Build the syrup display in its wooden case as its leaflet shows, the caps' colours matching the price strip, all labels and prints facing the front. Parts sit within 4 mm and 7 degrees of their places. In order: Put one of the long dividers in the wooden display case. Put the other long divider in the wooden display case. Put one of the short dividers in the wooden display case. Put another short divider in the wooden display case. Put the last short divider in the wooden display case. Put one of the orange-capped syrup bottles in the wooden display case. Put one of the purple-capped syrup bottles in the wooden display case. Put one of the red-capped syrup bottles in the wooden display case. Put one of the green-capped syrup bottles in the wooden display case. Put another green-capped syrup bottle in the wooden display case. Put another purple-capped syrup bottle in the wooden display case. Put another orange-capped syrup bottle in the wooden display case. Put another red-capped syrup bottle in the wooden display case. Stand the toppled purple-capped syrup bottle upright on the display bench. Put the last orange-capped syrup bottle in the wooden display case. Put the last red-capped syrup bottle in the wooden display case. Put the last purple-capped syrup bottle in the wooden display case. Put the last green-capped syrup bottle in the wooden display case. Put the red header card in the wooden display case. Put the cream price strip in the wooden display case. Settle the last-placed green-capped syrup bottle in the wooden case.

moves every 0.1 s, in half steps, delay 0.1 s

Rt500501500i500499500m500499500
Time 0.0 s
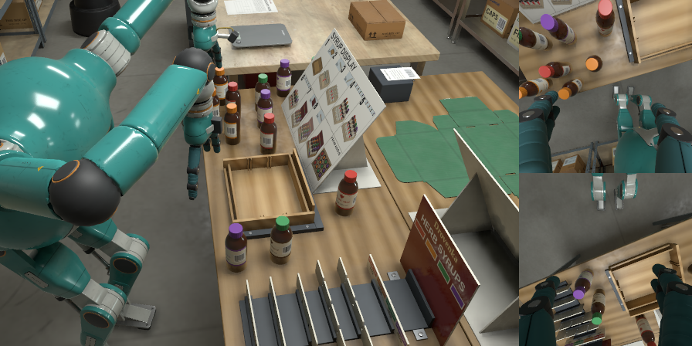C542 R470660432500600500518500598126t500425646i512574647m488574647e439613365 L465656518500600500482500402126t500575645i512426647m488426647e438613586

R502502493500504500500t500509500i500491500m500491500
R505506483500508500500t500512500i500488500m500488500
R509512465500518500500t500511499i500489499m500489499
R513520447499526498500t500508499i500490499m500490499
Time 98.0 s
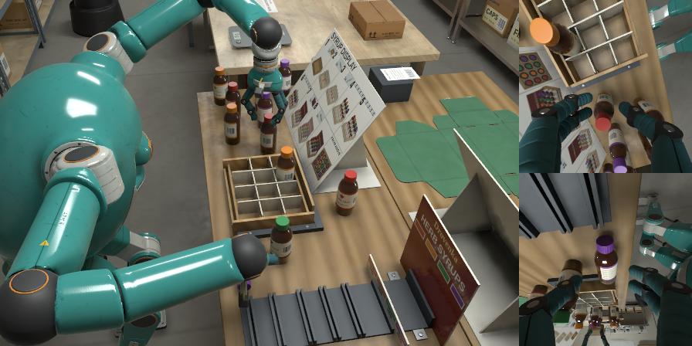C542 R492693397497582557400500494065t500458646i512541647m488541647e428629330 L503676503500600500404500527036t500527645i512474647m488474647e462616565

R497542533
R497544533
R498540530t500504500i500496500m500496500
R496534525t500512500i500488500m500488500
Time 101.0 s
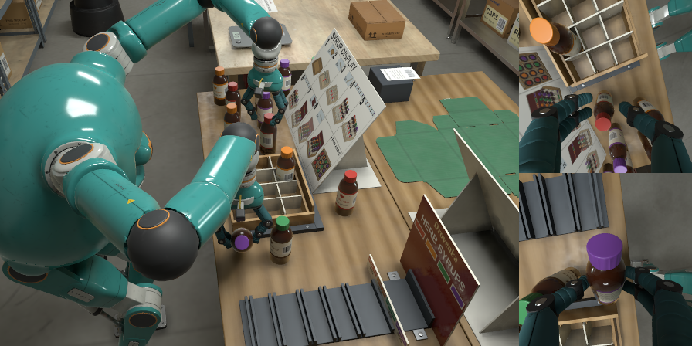C542 R491689409502598480400500493040t500472645i512529646m488529646e470620350 L503676503500600500404500527036t500527645i512474647m488474647e462616565

R498494507461500499500
R498496507461500497500e555488578
R499500509461500497500e549480584
R499502509461500499500e541474592
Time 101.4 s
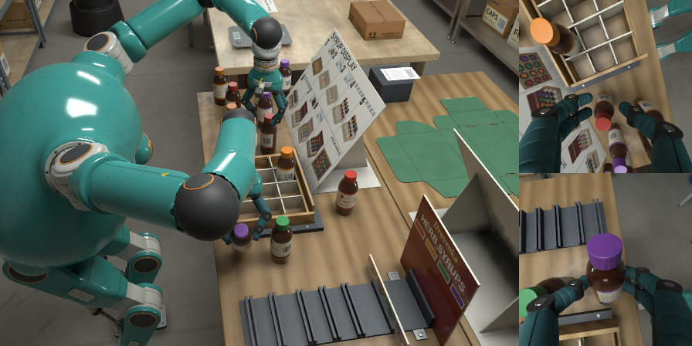C542 R491688410504586449400500493040t500472645i512529646m488529646e485616371 L503676503500600500404500527036t500527645i512474647m488474647e462616565

R499504509463500498500e532470597
R498506507463500496500e524466604
R500508506465500498500e519476601
R499510504468500499500e515488590
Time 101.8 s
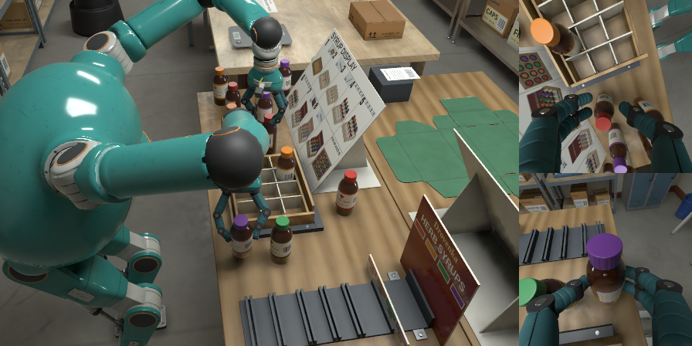C542 R491688411505571430400500493040t500472645i512529646m488529646e490611387 L503676503500600500404500527036t500527645i512474647m488474647e462616565

R499516503478500499500e511498566
R499520503489500500500e507504542
R498514501e503504520
hold
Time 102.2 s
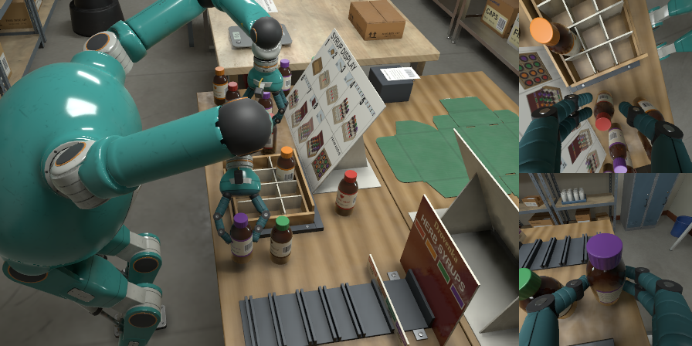C542 R491692412506558418400500493040t500472645i512529646m488529646e493610402 L503676503500600500404500527036t500527645i512474647m488474647e462616565

R500500500
hold
hold
R500508500
R502518499502500499500
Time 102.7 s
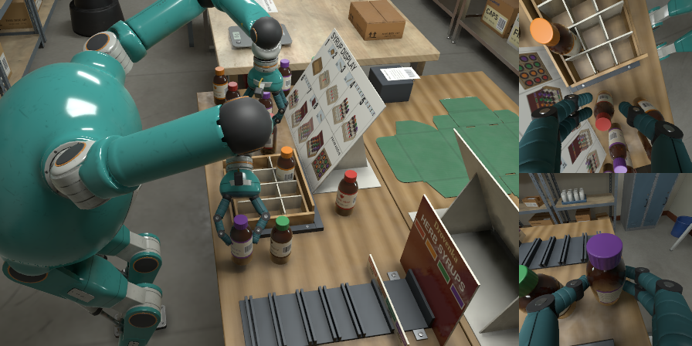C542 R491692412506558419400500493040t500472645i512529646m488529646e493611403 L503676503500600500404500527036t500527645i512474647m488474647e462616565

R502524499
R503522501503500501500
R501518502
R500514500t500525491i500478493m500478494
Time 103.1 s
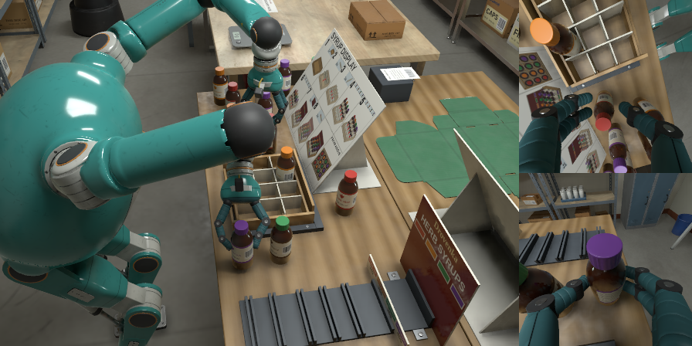C542 R491697412506559419400500493040t500472645i512529646m488529646e494613403 L503676503500600500404500527036t500527645i512474647m488474647e462616565

Rt500509498i500492499m500492499
R500504500t500499500i500501500m500501500
Rt500498500i500502500m500502500
Rt500498500i500503500m500503500
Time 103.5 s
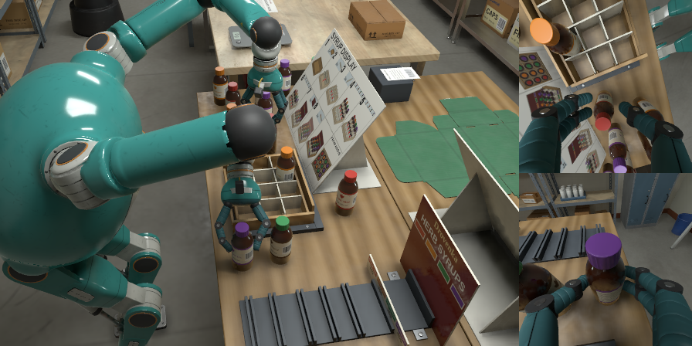C542 R491698412505559419400500493044t500469645i512531647m488531646e495615403 L503676503500600500404500527036t500527645i512474647m488474647e462616565

Rt500497500i500504500m500504500
Rt500488500i500510500m500510500
Rt500490500m500508500
Ri500506500
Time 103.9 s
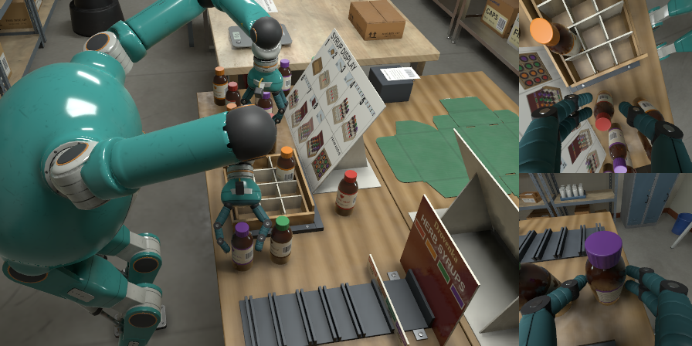C542 R491699412505559419400500493058t500462645i512537647m488538646e495615403 L503676503500600500404500527036t500527645i512474647m488474647e462616565

R500500500
Rt500499501
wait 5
R500498500
R499484504
R499464509
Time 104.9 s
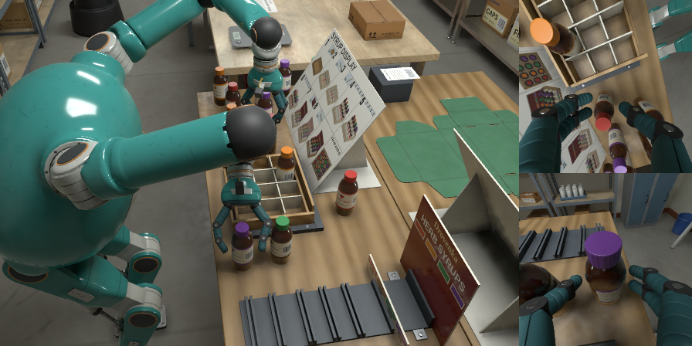C542 R491698412505559419400500493065t500458646i512541647m488540646e494614403 L503676503500600500404500527036t500527645i512474647m488474647e462616565

R499440515
R498426518e476452498
R497434516
R500454511
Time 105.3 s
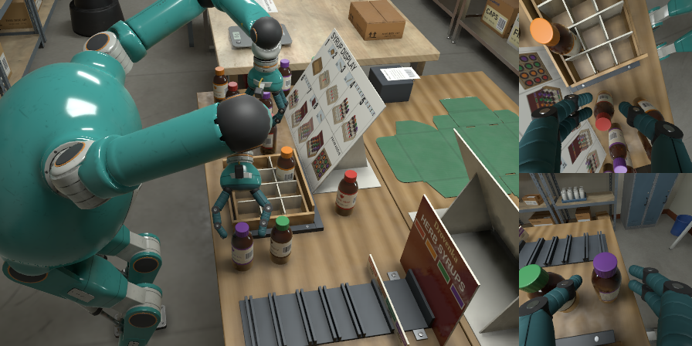C542 R491687415506559420400500493065t500458646i512541647m488540646e491607402 L503676503500600500404500527036t500527645i512474647m488474647e462616565

R502476506
R501492502
hold
hold
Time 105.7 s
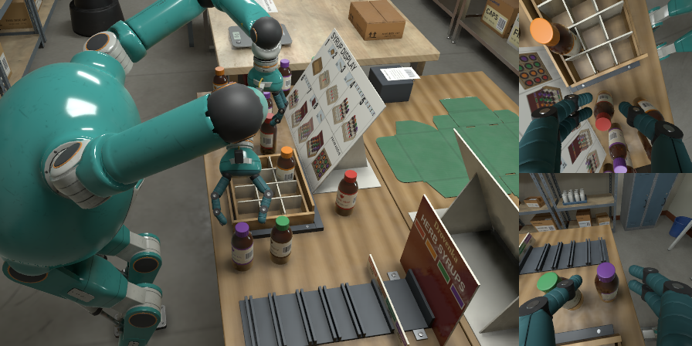C542 R491681416505559420400500493065t500458646i512541647m488541646e489604402 L503676503500600500404500527036t500527645i512474647m488474647e462616565

R501498496504500501500t500508500i500492500m500492500
R501496491513500500500t500512500i500488500m500488500
R500494483523500500500t500512500i500488500m500488500
R500492477532500501500t500505499i500497500m500497500
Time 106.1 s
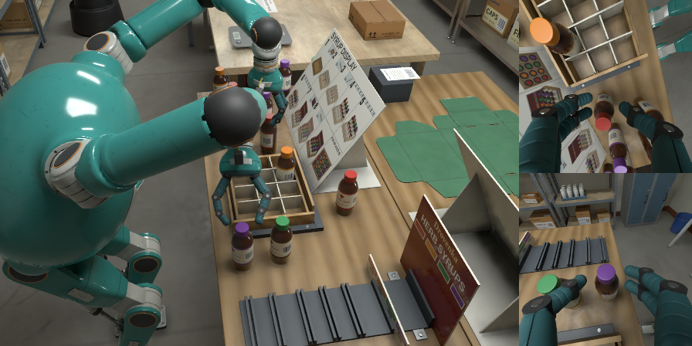C542 R491680414505566425400500493045t500468646i512531647m488531646e487603394 L503676503500600500404500527036t500527645i512474647m488474647e462616565

R503490473537500502500t500516495i500488497m500488497
R503490473537500504500t500504499i500497499m500498500
R501492474537500504500t500513497i500489498m500490498e449508397
R501492472537500502500t500495502i500502501m500502501
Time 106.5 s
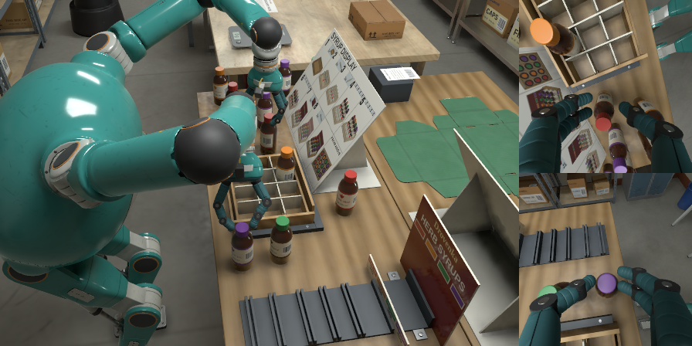C542 R491679410504583444400500493030t500477644i512524645m488525645e481603377 L503676503500600500404500527036t500527645i512474647m488474647e462616565

R503490471537500502500t500494502
R503490471537498504500
R503492471537500504500m500502501
R503492471537500502500
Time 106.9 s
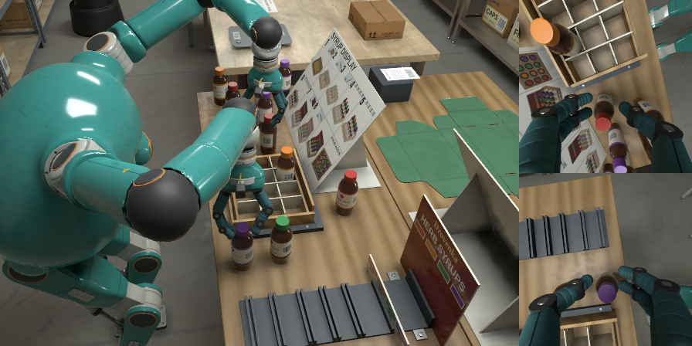C542 R492677404502595469400500492035t500473645i512526646m488526646e468608355 L503676503500600500404500527036t500527645i512474647m488474647e462616565

R501492474537500502500
R501494474535500502500
R502496480526500501500
R502498487515500501500
